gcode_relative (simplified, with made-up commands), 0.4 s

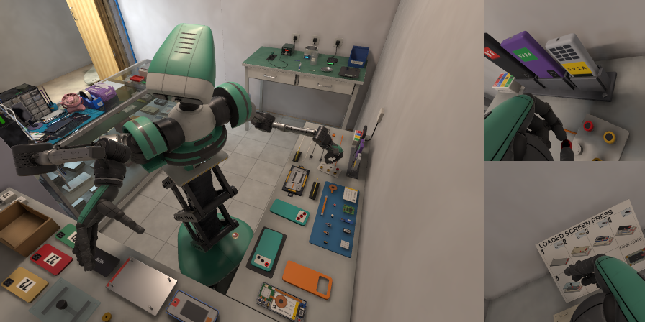R 382 -433 408, 84 2 -55, -9 -98 -17, 96, tips 15 -12 123, 21 106 124, 4 106 125, -13 107 122, -28 104 102. L 402 548 38, 0 0 -100, -38 -92 0, 3, tips 18 -33 107, 18 -58 108, 7 -44 63, -10 -42 56, -22 -42 51. Base. Camera 764 -399 893, -55 49 -68, 68 74 -2

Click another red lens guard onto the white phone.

T2 G91 G1 X30.1 Y-64.8 Z54.0 A8.0 B-8.4 C-11.7 S0.0
T2 M100 (thumb) -0.8 -1.0 -0.4
T2 M100 (index) -0.7 1.0 -0.8
T2 M100 (middle) 0.0 -1.0 0.1
